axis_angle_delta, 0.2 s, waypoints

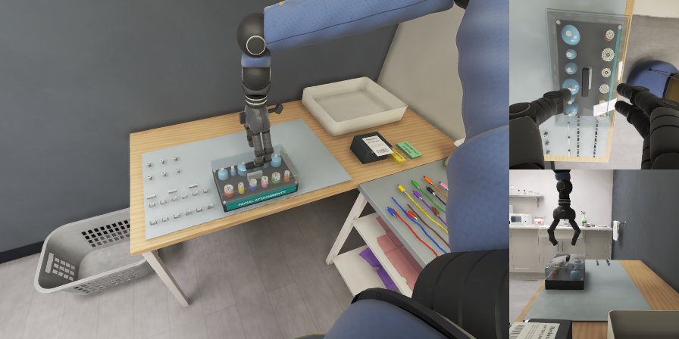R 686 -270 208, -2 0 -100, -100 5 2, 70, tips 0 -47 176, 15 45 178, -15 46 178. Camera 131 -37 758, 63 -26 -73, -38 -93 0

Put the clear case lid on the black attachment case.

position: -0.6 0.1 3.0; rotation: -0.27 0.96 0.10 0.4; gripper: 7.0; thumb: 0.0 0.0 0.0; index: 0.0 0.0 0.0; middle: 0.0 0.0 0.0
